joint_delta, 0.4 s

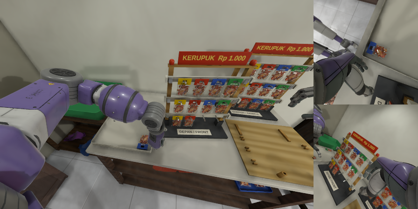R joints 94 54 -41 77 111 -67 -46, 615 -242 1043, 23 36 -91, 48 77 42, 30, tips 15 24 124, 21 69 125, 3 69 125, -12 70 121. L joints 112 53 -106 124 65 -69 -114, 450 166 809, 70 -15 -70, 69 -12 72, 56, tips 15 -11 124, 24 -83 126, 6 -82 125, -10 -40 66. Torso joints 382. Base. Head 29 40. Camera 175 41 1271, 67 37 -64, 49 -87 0

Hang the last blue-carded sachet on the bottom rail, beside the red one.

Rt500499500i500501500m500500500r499500501 L548441427500532324318499t500500500i500500500r500500500 B500500500 E500500
